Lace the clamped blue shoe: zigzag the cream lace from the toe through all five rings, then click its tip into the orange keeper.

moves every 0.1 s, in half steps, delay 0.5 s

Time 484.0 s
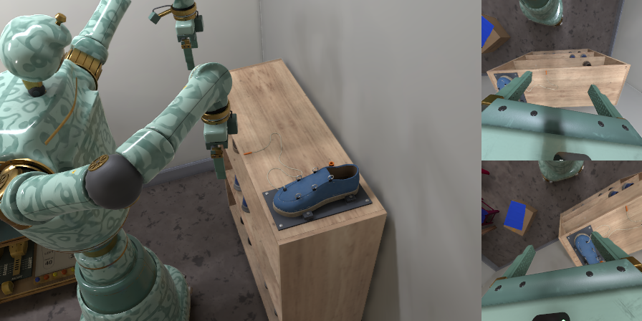C544 R474678435500600500500500600110e436627373 L450667532500600500500500600110e401628582

hold
B501500499
B504501498
R500500500 L500500500 B508502496
R502500501 L502500501 B512504494
B516505492
B520506490
B522506488
B524507487
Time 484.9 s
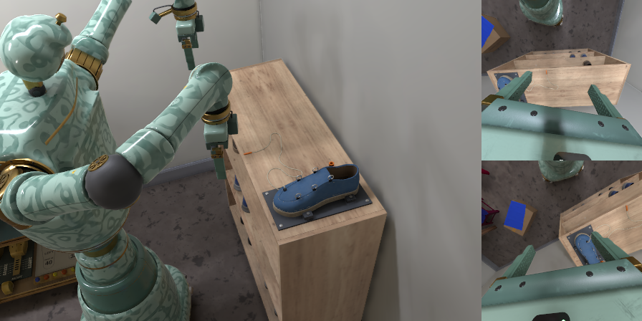C544 R475678434501600501500499600110e438627372 L452667531500600500501500600110e403628582

B526507486
B528507486
B528508485
B527508485
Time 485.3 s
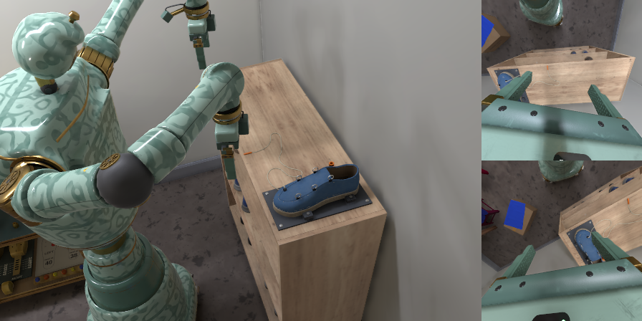C544 R483678433500600500503500600110e443627373 L462667531500600500504500600110e414628583

B526507486
B525507488
B523507489
B519506490
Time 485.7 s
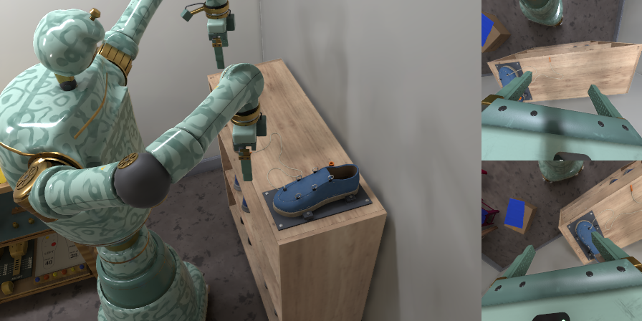C544 R493678431500600500507499600110e451627372 L476667530500600500508500600110e431628584

B516504491
B513503493
B509502495
B504501498
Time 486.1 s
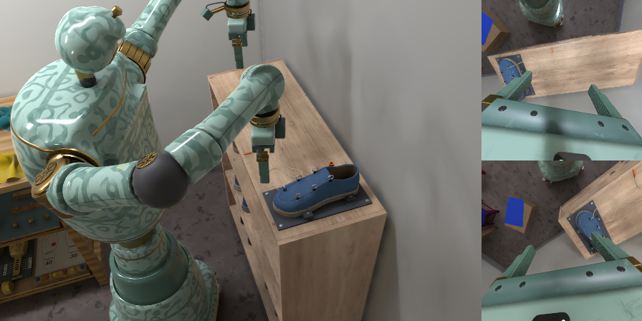C544 R502678429500600500511499599110e456627372 L488667528499600500511500599110e443628584

hold
hold
hold
hold
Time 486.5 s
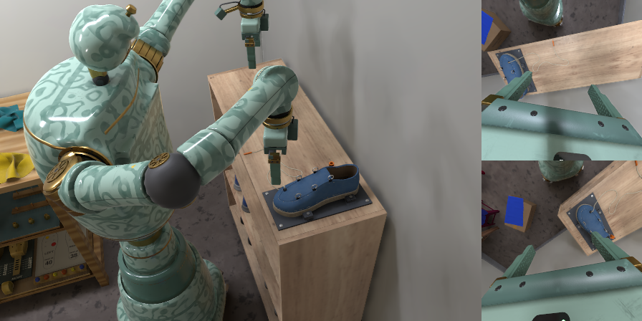C544 R507678427500600500513499599110e461627371 L496667527499600500514500599110e453628583

hold
hold
hold
R498508506517504492495 L495518496500498500494
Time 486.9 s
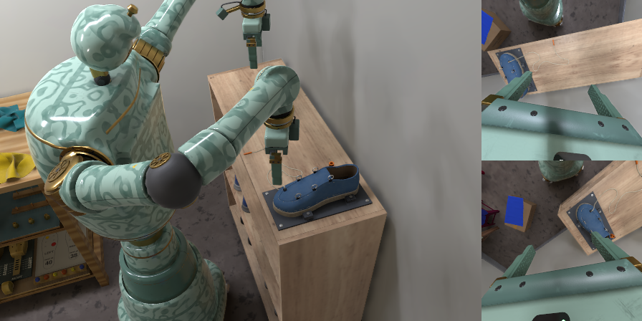C544 R508678427501600500513500599110e462627371 L497667527500600500514500599110e454628583

R501520511535510487487 L494542492500494500480
R502532515552518484500 L490574485500488500500
R501534519566524487492 L486598482500484500485
R500534523571534497500 L485618481500482500500
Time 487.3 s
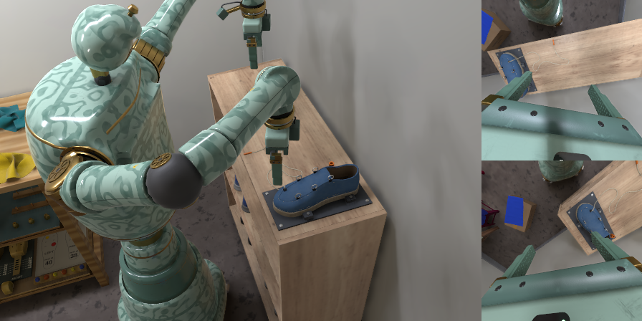C544 R508678427500600500513500599110e462627371 L497667527499600500514500599110e455628583

R498532522573540508493 L483624481501482498484
R497530520567542519500 L483622479501482498500
R496528515565542529493 L483622479498482499485
R498528514560542540500 L483622479498482499500
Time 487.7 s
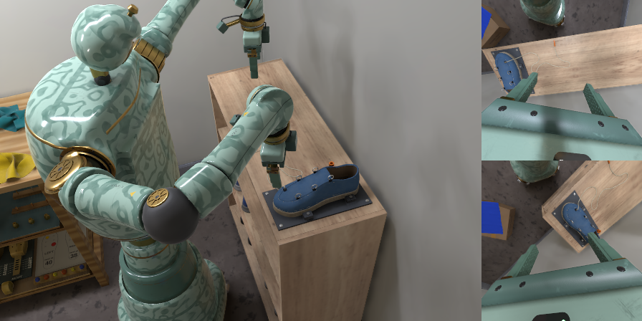C544 R508682430511596527521472594089e460636360 L495679525499600500508500600077e456632584

R499528512555542547494 L483624481501482498486
R497526510550540549500 L485620481501484498500
R496526507547538555493 L486616484498484499493
R497526510544536558500 L489600489498486499500
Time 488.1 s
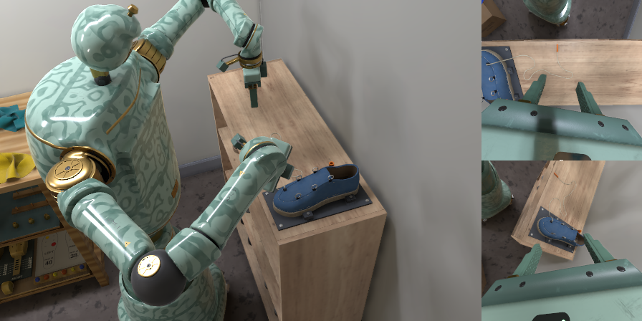C544 R508689434518573566547435560075e452659346 L492704520500600501494499600046e460641585

R498526508543536562494 L493582494499490498500
R498526506540534563500e480532497 L499556498501494498500
R498528506539532567494e482528499 L498534499
R498526506535532566500e483528501 L500514500
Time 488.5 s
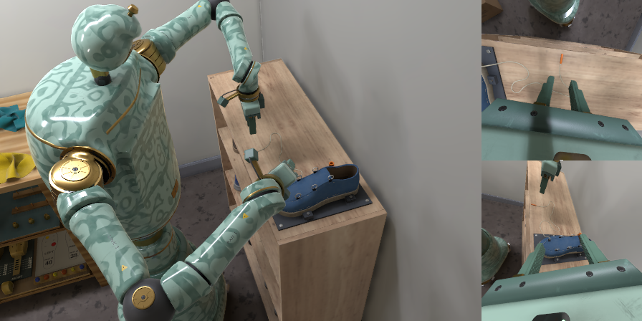C544 R508695436520550584581443515062e445674341 L489730516499600501482499598022e467651582

R498526506534530564494e483528501
R498526506534530564500
R501526504536530564494
R501526502536532564500
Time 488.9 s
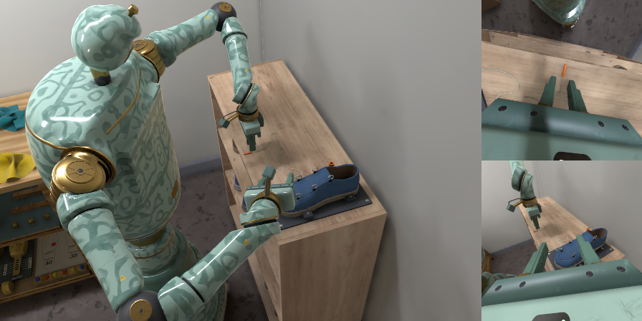C544 R508701438524532592597486480050e440683340 L487746515500600500475500597023e472660579

R501528502536532564494
R501530502536536564500
R501532502537538562493
R504532501537542560500
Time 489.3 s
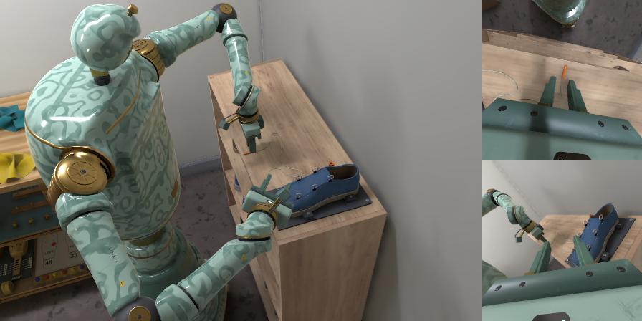C544 R508707439533520592581544462038e436690340 L487747515500600500475500597023e472661578

R504532499538544558494
R504532499534548555500
R505534497532550550496
R503528497526542541500
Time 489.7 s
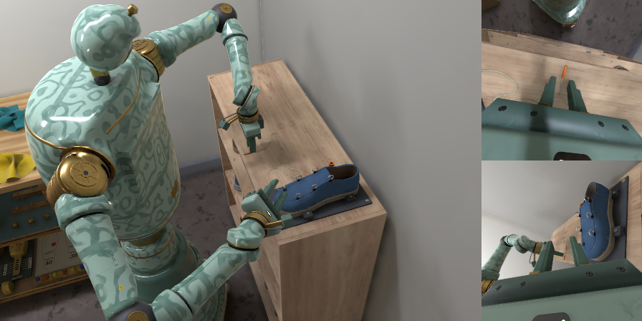C544 R508714439548515587540584464025e432693340 L487747515500600500475500597023e472661578

R501520496517532528500
R501510498508518515500
R502504501503508505500
hold
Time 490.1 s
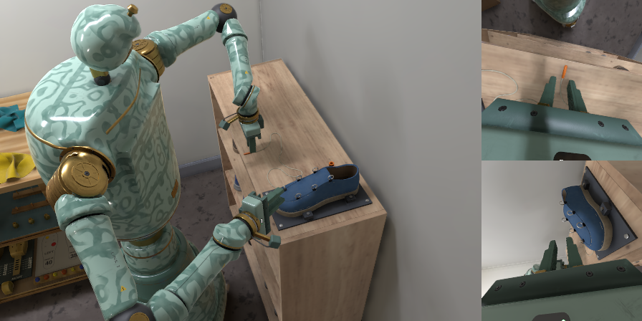C544 R509720439566517573498598480015e431696341 L487747515500600500475500597023e472661578

hold
hold
L500502500500500500497
L499506502
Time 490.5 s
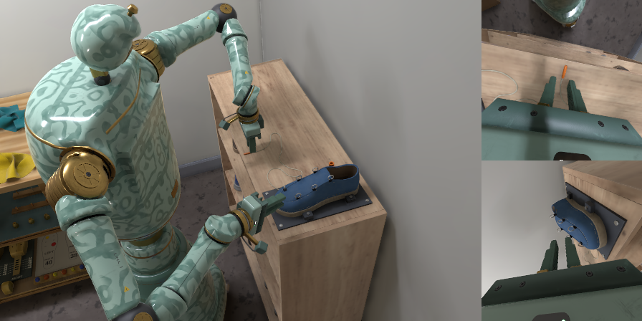C544 R510723439576521562478597493015e431700343 L487747515500600500475500597023e472661578

L499508502
L498510501
L498510501
L499510502
L499510502
L500510500500502500500
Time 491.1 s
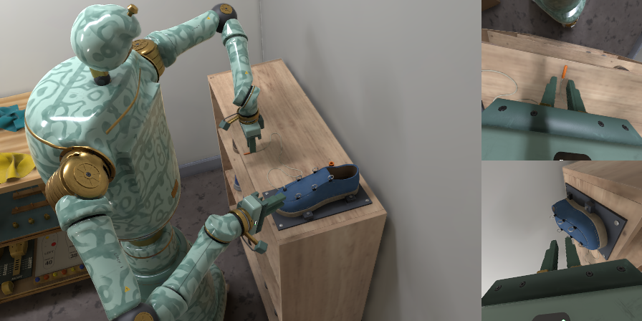C544 R510724439576521561478597493015e431700344 L487748515500600500476500597020e472661578

L500510500
L500512500
L498512499
L498510499
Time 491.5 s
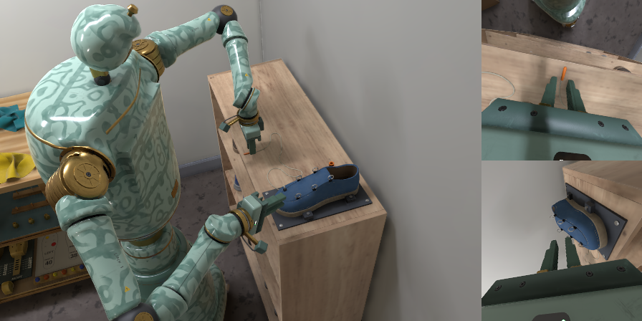C544 R510724439576521561478597493015e431700344 L487750515500600500475500597020e472662578

L500500500
hold
hold
hold
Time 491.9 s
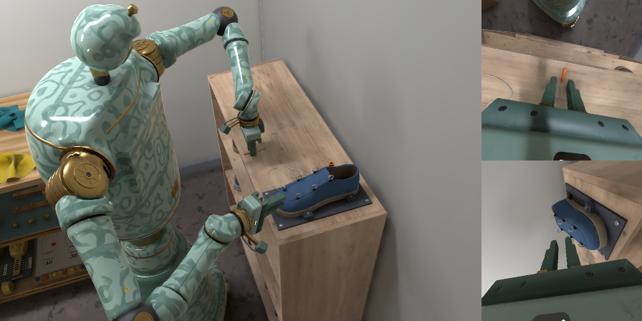C544 R510724439576521561478597493015e431700344 L487752515500600500476500597020e473663578

L498500499
hold
L498500499500500500492
hold
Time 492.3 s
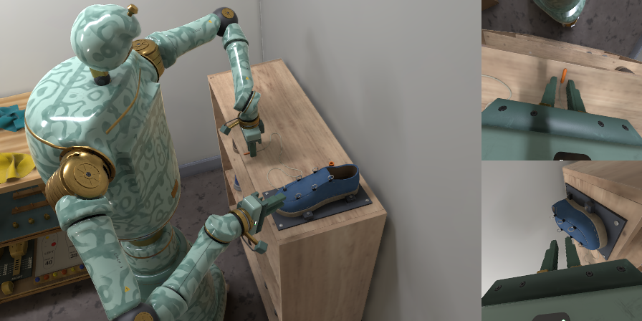C544 R510723439576521561478597493015e431700344 L487753515500600500476500597020e473664577

L498500499500500500489
hold
hold
hold
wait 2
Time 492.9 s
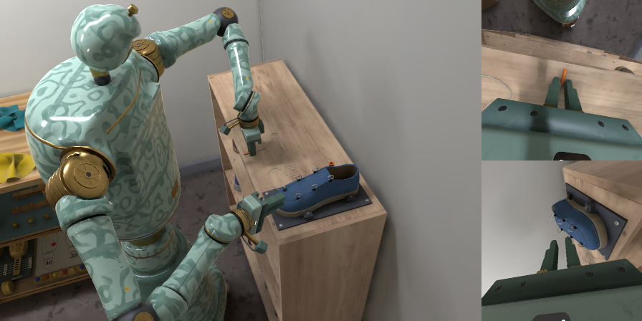C544 R510723439576521561478597493015e431700344 L487753515500600500476500597011e473664577

L498492499498516499500
L498482499498534499500
L500470500498554499500
L501466498500566500500
L505468491500574500500
L509472482498576501500
L516478473498580501500
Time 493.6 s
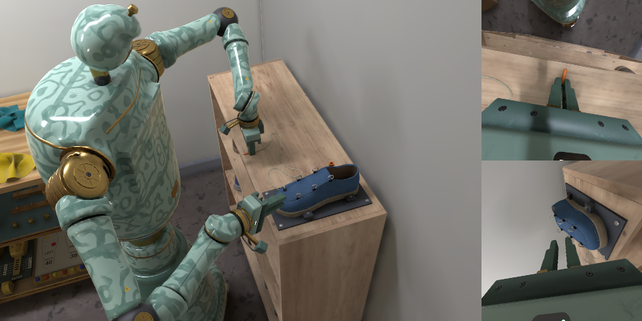C544 R510724439576521561478597493015e431700344 L487752515500600500480500598004e472664578

L517480469499582502500
L519482468499582502500
L519482468499580502500
L517482468499580502500
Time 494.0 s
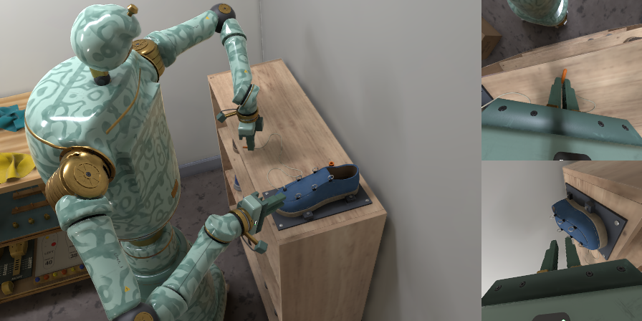C544 R510723439576521561478597493015e431700344 L488745514500600498531502595004e472660579

L517482468499580502500
L517482468499580502500
L519482470499580502500
L519482470501582502500
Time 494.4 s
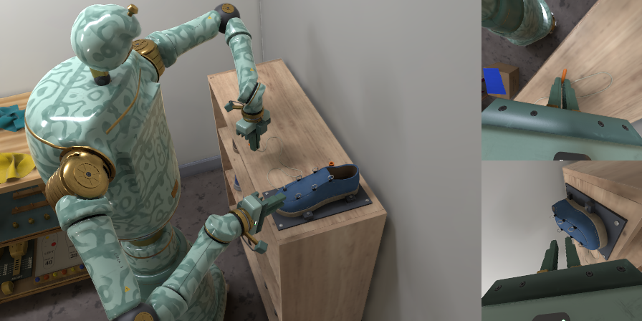C544 R510724439576521561478597493015e431700344 L491742508497600498574503567004e475660575

L517482469501582502500
L519480468501580502500
L519480470501580502500
L519482470501580502500
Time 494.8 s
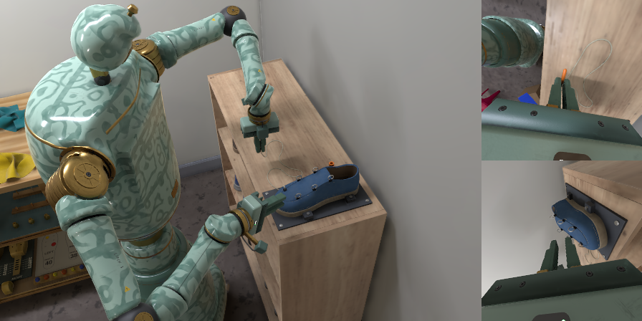C544 R510724439576521561478597493015e431700344 L495738502495600499599505515004e480659568

L519482470502580501500e517496463
L521482471502582501500
L521480469502582501500
L519486468502580501500
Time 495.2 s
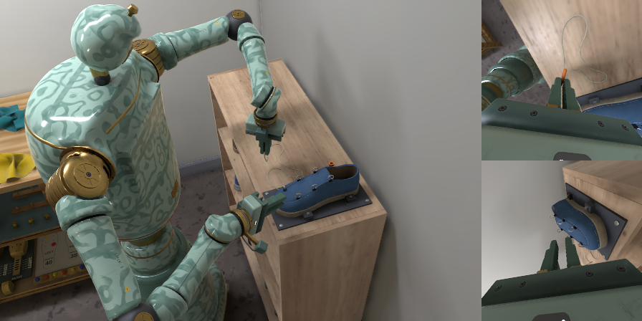C544 R510724439576521561478597493015e431700344 L500734494494600504587507451004e486659559

L520488466502582501500
R501504504 L519492464504584499500
R502510509 L519496462504584499500
R504518516 L520498460502584499500
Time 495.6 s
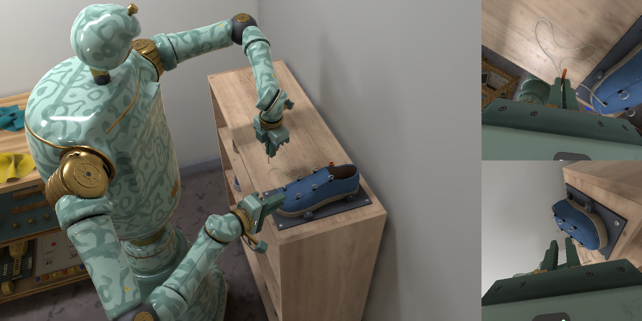C544 R510723439576521561478597493015e431700344 L503730489496600507551509415004e488659553

R507522521 L520498460502584499500
R505518518 L517498461502582499500
R503512511 L518498459502584499500
R500506506 L518498457501582498500
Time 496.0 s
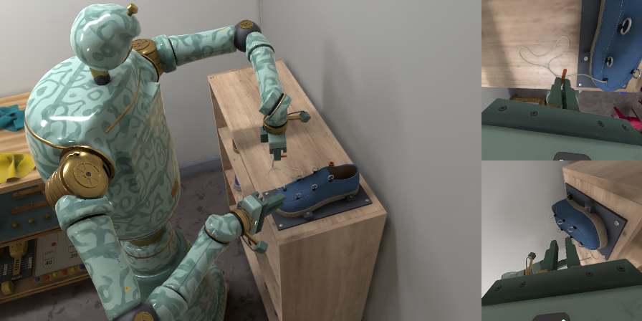C544 R510724439576521561478597493015e432701345 L508728481501599511487511401005e492662543

L519500453501578498500
L519506453501558498500
L520512458501538498500
L516514467501518498500
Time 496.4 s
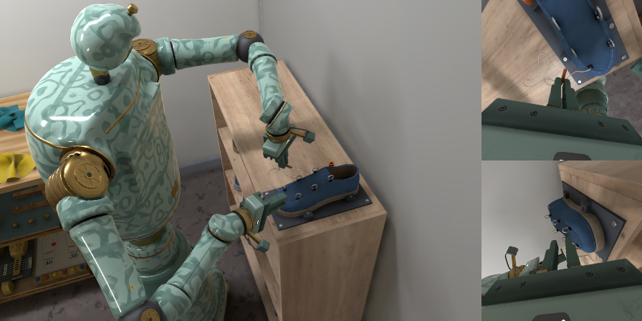C544 R511728443576521561478597493015e433705348 L512728472508599510433513427005e493668537

L510510478
L505506489
L501502496
hold
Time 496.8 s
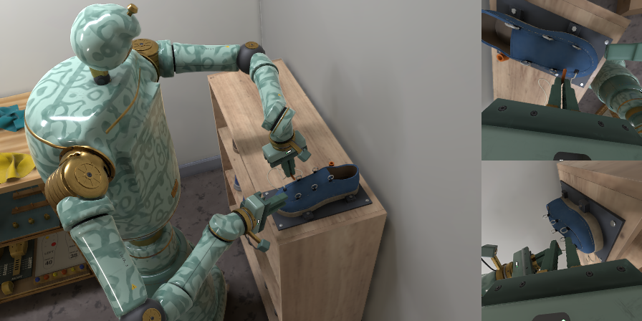C544 R512729443576521561478597493015e433705349 L516728464513599505408514464005e493672531

hold
L500498500
hold
hold
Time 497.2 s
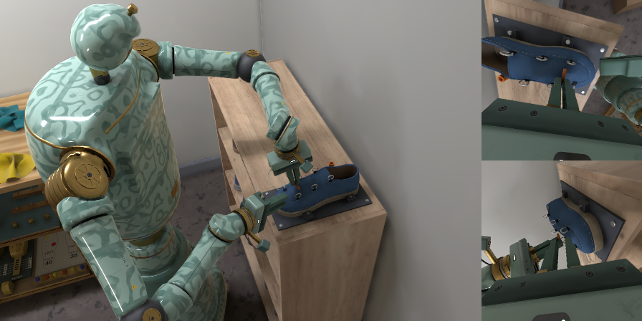C544 R512729443576521561478597493015e433705349 L519731458514599505405514472005e493675526

hold
R512504501500500500497 L496506499500502500500
R524508503 L494514498
R534512503 L493518496
R539514503500502500500 L493516494498502501500
R538512504 L497510489
R531510507 L502502486500500500500
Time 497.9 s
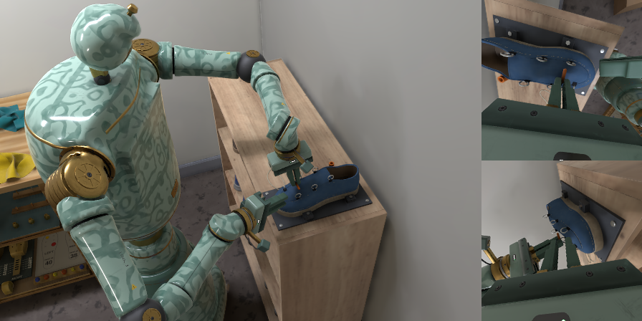C544 R512729443576521561478597493015e433705349 L519730458514599504405514471005e493675526

R523506508 L505498483
R514502508 L505498483
L504498485
L504498487
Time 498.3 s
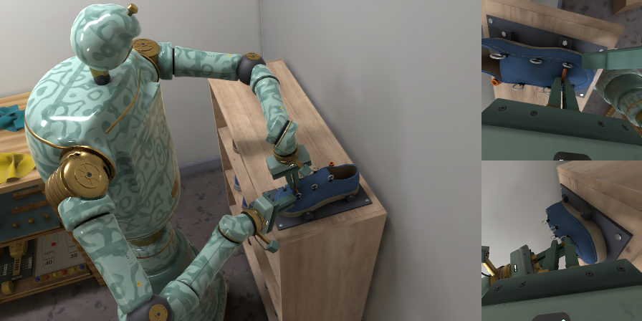C544 R518731444576521561478597494012e436706352 L518734457513599504405514473005e493677526

hold
hold
hold
hold
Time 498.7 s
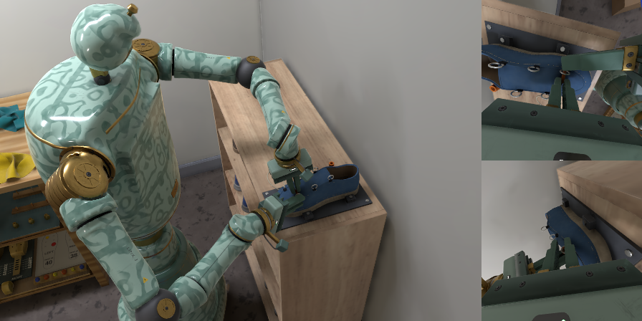C544 R524733446577521561478597494012e440707355 L519734454513599504405514473005e493677521

R500498500500500500488
hold
hold
hold
hold
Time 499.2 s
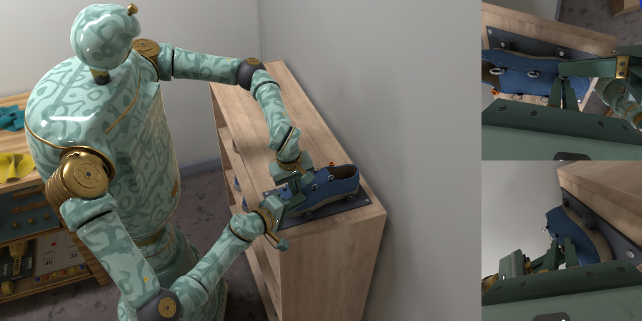C544 R524733446577521561478597494012e440707355 L519734452513599504405514473005e492677520

R500496500501500498500
hold
hold
L498498499500500500511
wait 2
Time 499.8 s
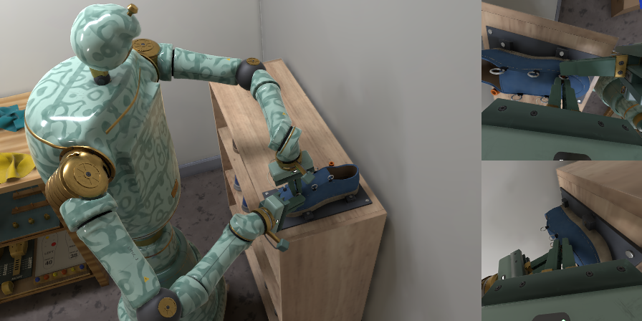C544 R524733446576522561478597493005e440707355 L519734452513599504405514473005e492677520

hold
L499498502
R503498490 L499484502
R506496479 L501470498
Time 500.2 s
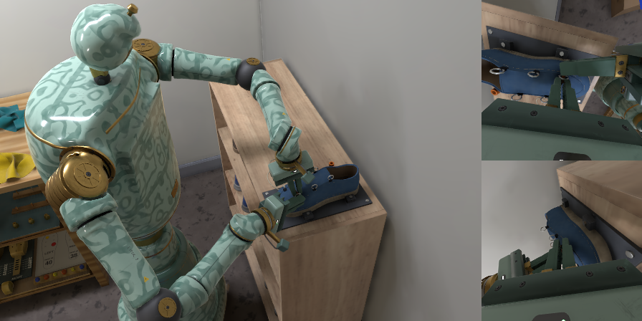C544 R524733446576522561478597493005e440707355 L519734452513599504405514472015e492677520

R507490469 L502468486
R507484469 L505478474
R506476473 L508488465
R503474480 L508496463
R501484490 L506504477
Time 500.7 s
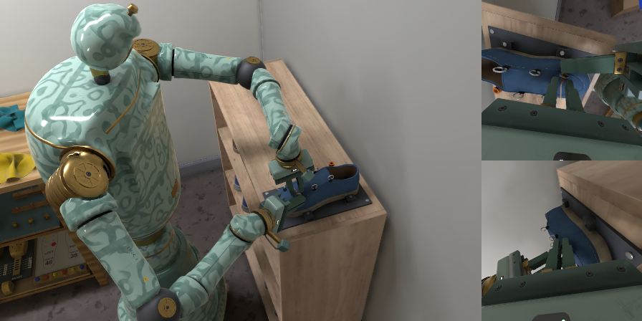C544 R524733445576521561478597493005e440707355 L519732452513599503405514472016e493676520

L502508492
L500506500
hold
hold
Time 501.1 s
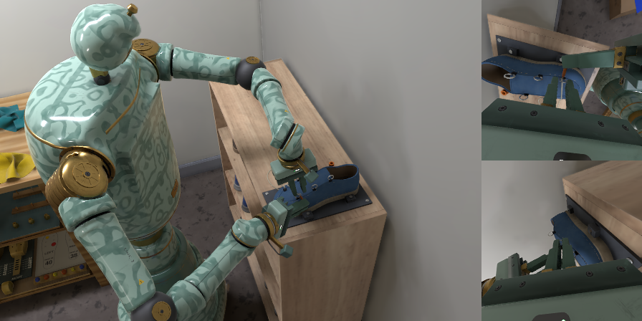C544 R526729438577521561479597494005e439703350 L521728446513599504405514473016e493673513

L498498499500500500484
hold
hold
hold
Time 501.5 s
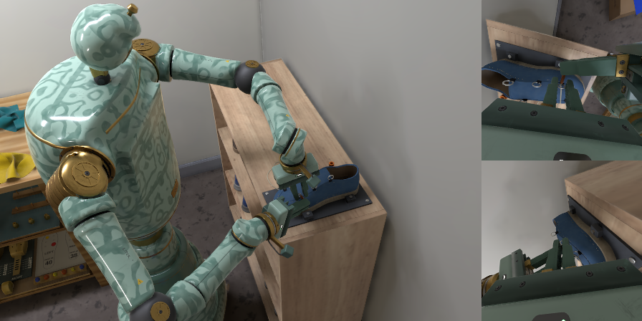C544 R526728438577521561478597494005e439702350 L521729445513599504405514473016e492674512

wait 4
R499498502
hold
hold
R499498502500500500511
hold
hold
hold
R493498496 L501498502
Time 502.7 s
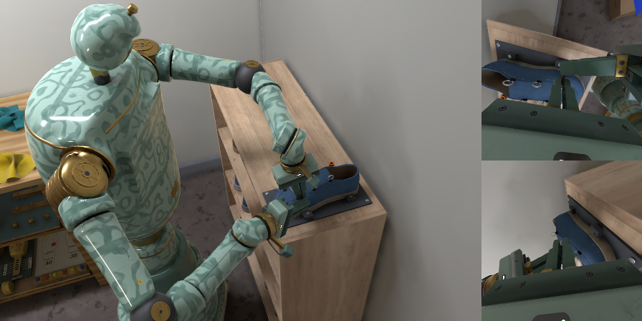C544 R526728438577521561478597494005e439702350 L521729445513599504405514472005e492674512

R481496493 L505498504
R471496492500502500500 L511498505500498500500
R460494493498504499500 L513498506500490500500
R460494508496512499500 L512498508498470501500
R469494531494522498500 L507494510495444503500
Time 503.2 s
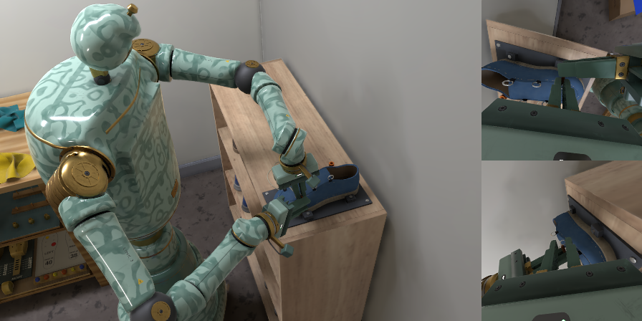C544 R526728438577521561478597494016e439702350 L521729445513599504405514473005e492674512

R475494551494528500500e520544547 L503492513493424502500
R476492562492532500500e527556568 L502492515491412502500
R477492560492532500500 L503494513491410504500
R479490559492532498500 L501492511493410504500
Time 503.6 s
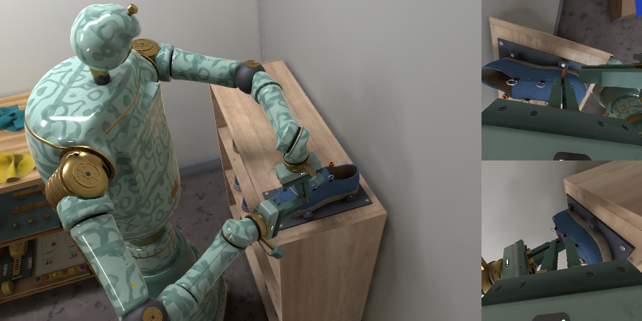C544 R519727437579522557478597493016e434702347 L524729446512599504408513463005e492673511

R489494555492534498500 L499492510493412504500
R498498551492534498500 L501492511491410504500
R507500548493532496500 L501494513491412504500
R509502548493532496500 L499494510493410504500e502476515
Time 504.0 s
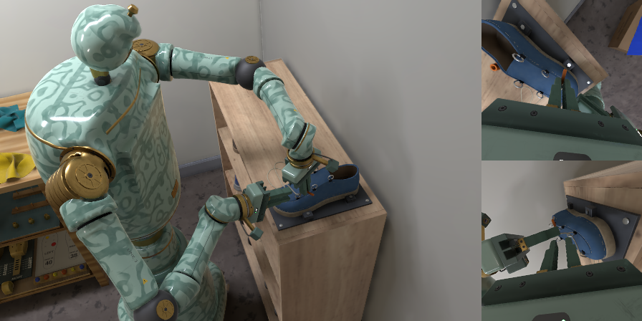C544 R514726448589524538477597493016e438714360 L525728448507600505445508417005e493670513

R513504543493530496500 L498498508495410503500e503474511
R516508538495526496500e504510590 L496500507498408499500
R520514526497518497500 L494504507500410500500
R520514516 L494502507500410500500
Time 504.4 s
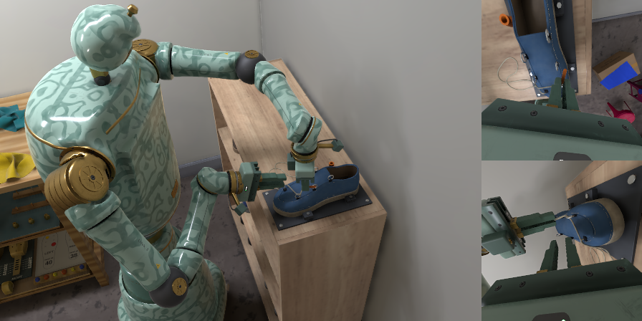C544 R513725458595524517477597493016e439724378 L525727450502600502499502400005e494667514

R513514506 L494504507500410500500
R506506500 L494504507498408499500
L496506507499410496500
L500512508499412489500
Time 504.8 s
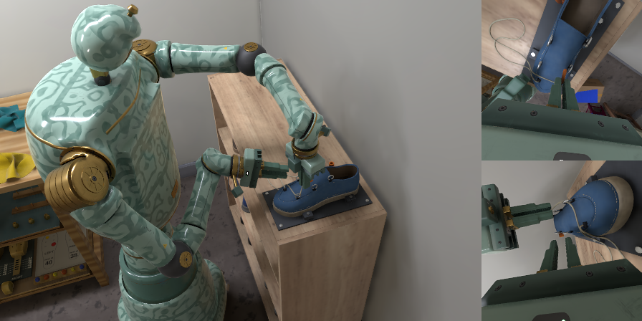C544 R517727467598522496478597494016e439729403 L524727452500600500566500425004e494662517

L504516507499424483500
L509516507499442481500
L507512504500464484500e499482489
L504506501500482492500e499486489
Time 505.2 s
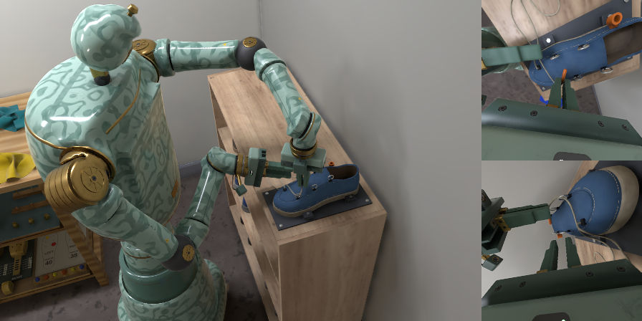C544 R518729468598521495478597494016e440728404 L524728454500600500596500473004e494659518

L500500500501494498500
hold
R499500502
hold
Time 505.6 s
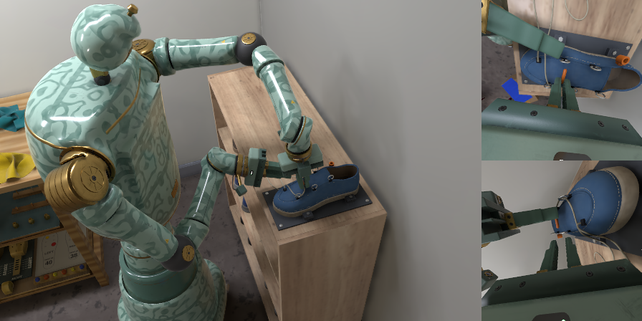C544 R518729468598522495478597494016e440728404 L525731455512599503596487524004e494655518

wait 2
R508504502500500500496 L496502505
R515510504 L493504509
R520510503 L492504512
R518508503 L494502515
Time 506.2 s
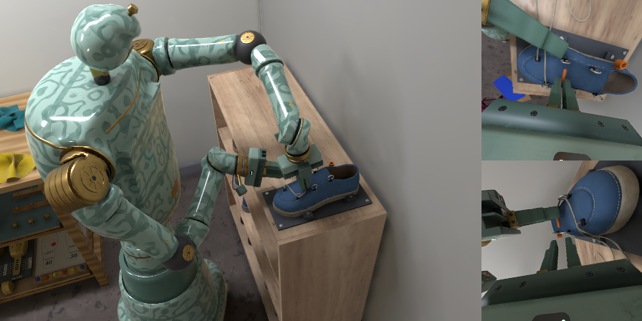C544 R518729468598522495478597494016e440728404 L525732455513599503595486527004e494654518

R515504500 L493500519
R512502501 L493498519
L493498519
L496498515
L495500509
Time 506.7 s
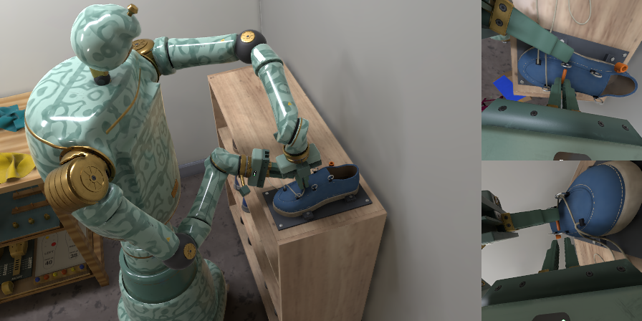C544 R521731469598522495478597494012e441727405 L524732457513599503595486527004e494654519

hold
hold
R500498500500500500488 L500498500
hold
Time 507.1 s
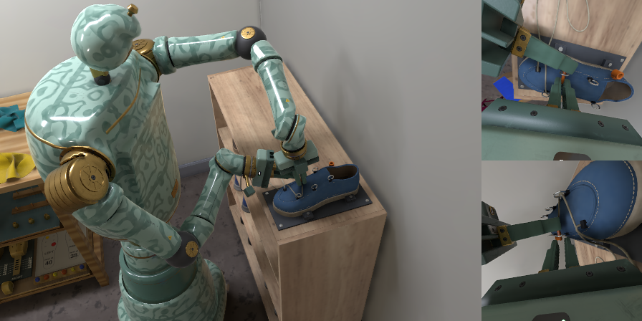C544 R524732469598522495478597494012e442726405 L523732460513599503595486527005e494653523

hold
hold
hold
hold
